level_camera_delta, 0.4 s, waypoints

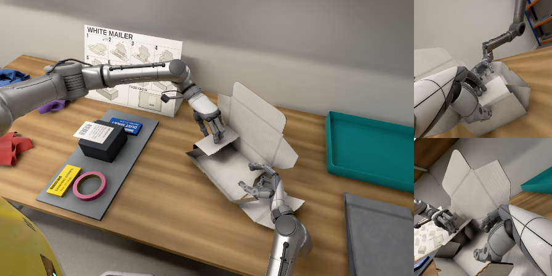R 151 686 438, -75 29 59, 57 -16 81, 50, tips 13 18 134, 25 83 135, 6 84 135, -11 43 71. L 33 664 586, 25 93 -25, -65 36 67, 40, tips 14 -23 134, 26 -83 135, 7 -76 132, -11 -43 71. Base. Camera 754, 2 76 65, 100 -3 0

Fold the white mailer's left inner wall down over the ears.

R502508498498501505499t500500500i500499500m495498500r499500500 L498528501517499518481t500499500i500512500m499505503r500500500 B500500500
